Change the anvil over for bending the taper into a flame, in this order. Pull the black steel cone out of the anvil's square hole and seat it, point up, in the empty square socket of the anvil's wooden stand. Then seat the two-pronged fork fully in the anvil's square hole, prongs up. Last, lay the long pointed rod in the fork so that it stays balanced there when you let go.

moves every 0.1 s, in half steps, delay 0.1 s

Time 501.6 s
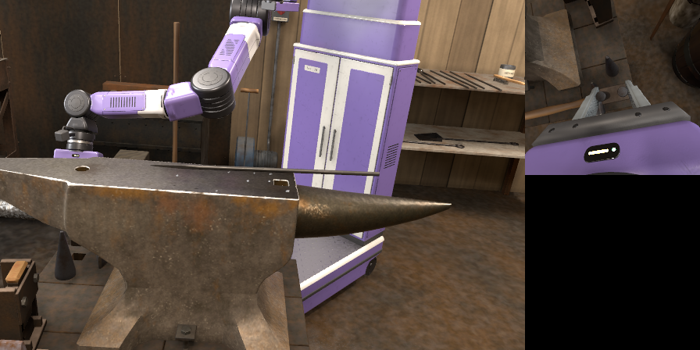C522 R394640520500590457400500500056e477565545

R527390501e530456474
R531390499e532454475
R533390501e533452476
R535390500e532450478
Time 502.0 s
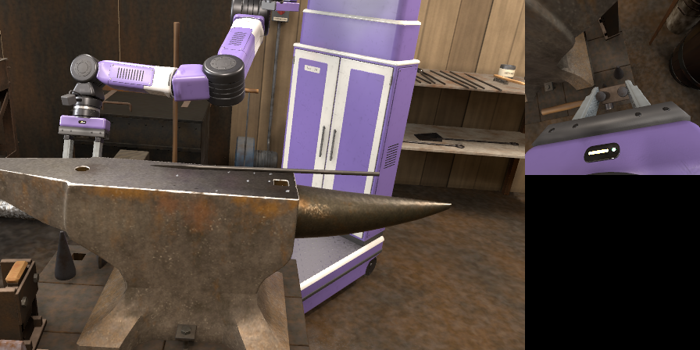C522 R400617520500590457400500500056e485555540

R535388500e532442478
R534388499e529414475
R534390499e529390475
R535390500e533404482
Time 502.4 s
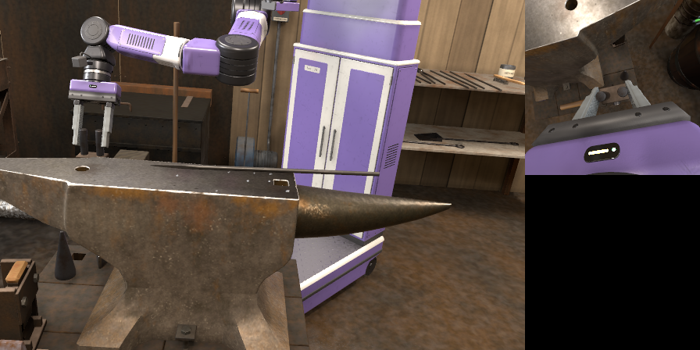C522 R408594519500590457400500500056e491538535

R537390502e528460494
R542392496e528496499
R551398487e533506501
R562410476e547500500
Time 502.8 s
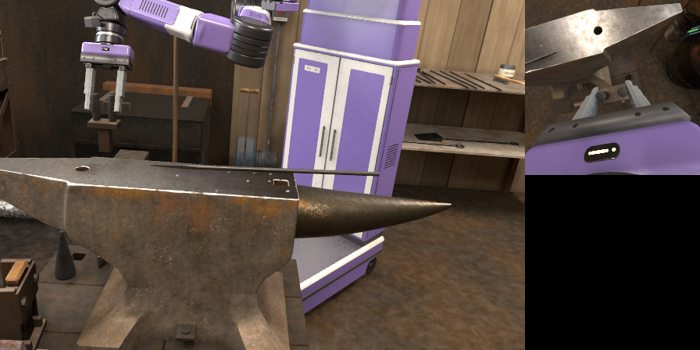C522 R417572518500590457400500500056e498533534

R571424468e552496503
R581438458e569494505
R586454452e577496509
R589472447e582502515
